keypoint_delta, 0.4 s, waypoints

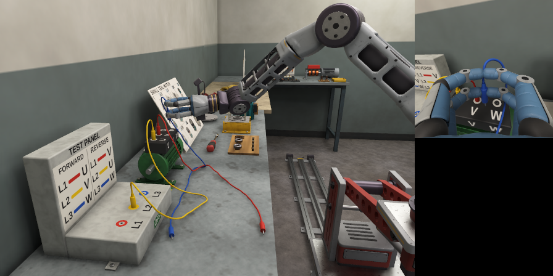R -148 224 986, -99 9 -6, -6 5 100, 0, tips 19 -6 130, 18 6 131, -18 11 129, -18 -11 130. Base. Camera 458, 0 32 95, 100 1 0

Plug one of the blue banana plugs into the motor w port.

R475520530501479491499478491t500518486i500473476m500474481r500527479 B500500500
